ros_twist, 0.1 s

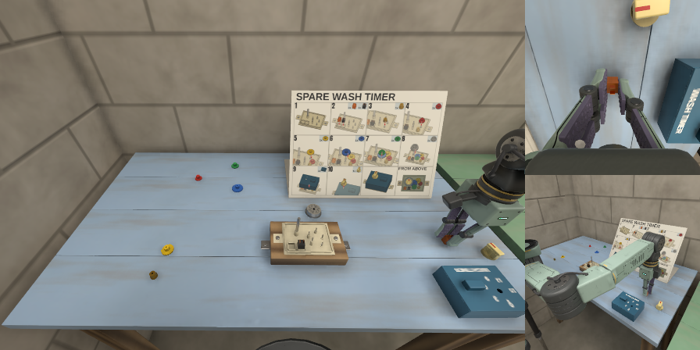R 672 -290 28, 0 0 -100, -93 -36 0, 13. Base. Camera 235 29 478, 71 26 -65, 35 -94 0

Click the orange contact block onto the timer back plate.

twist: {linear: {x: -0.017, y: 0.047, z: 0.130}, angular: {x: 0.00, y: 0.00, z: 0.00}}
gripper: {position: 0.000}
cmd_vel: {linear: {x: 0.000, y: 0.000}, angular: {z: 0.00}}
